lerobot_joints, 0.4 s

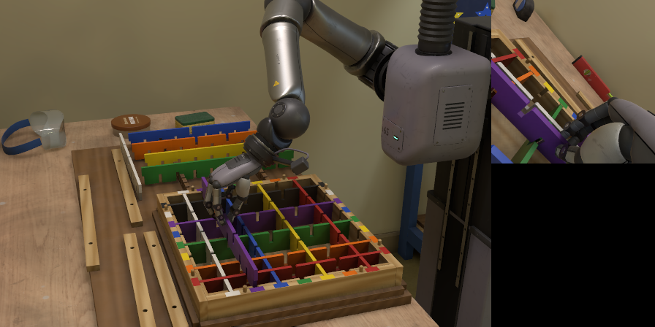R joints 126 -1 56 99 -104 -58 108, 501 126 95, 11 2 -99, 99 -3 11, 1, tips 12 33 104, 20 46 105, 5 46 104, -8 29 53. Torso joints 759. Base. Camera 753 1100 636, -26 -88 -40, -96 28 0
{"j1.pos": 126.3, "j2.pos": -1.1, "j3.pos": 55.9, "j4.pos": 98.9, "j5.pos": -104.1, "j6.pos": -58.0, "j7.pos": 108.0, "grip.pos": 1, "thumb_x.pos": 12.1, "thumb_y.pos": 32.7, "thumb_z.pos": 104.0, "index_x.pos": 19.9, "index_y.pos": 45.8, "index_z.pos": 105.3, "middle_x.pos": 5.0, "middle_y.pos": 46.4, "middle_z.pos": 104.5, "ring_x.pos": -8.1, "ring_y.pos": 29.3, "ring_z.pos": 52.5, "t1.pos": 758.9, "forward.pos": 0.0, "left.pos": 0.0, "turn_left.pos": 0.0}

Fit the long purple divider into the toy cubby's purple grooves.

{"j1.pos": 125.6, "j2.pos": -1.6, "j3.pos": 55.1, "j4.pos": 99.5, "j5.pos": -105.5, "j6.pos": -57.6, "j7.pos": 109.9, "grip.pos": 0, "thumb_x.pos": 14.4, "thumb_y.pos": 50.6, "thumb_z.pos": 96.3, "index_x.pos": 17.8, "index_y.pos": 36.2, "index_z.pos": 101.4, "middle_x.pos": 4.5, "middle_y.pos": 38.4, "middle_z.pos": 100.4, "ring_x.pos": -8.1, "ring_y.pos": 29.2, "ring_z.pos": 52.5, "t1.pos": 758.9, "forward.pos": 0.0, "left.pos": 0.1, "turn_left.pos": 0.0}
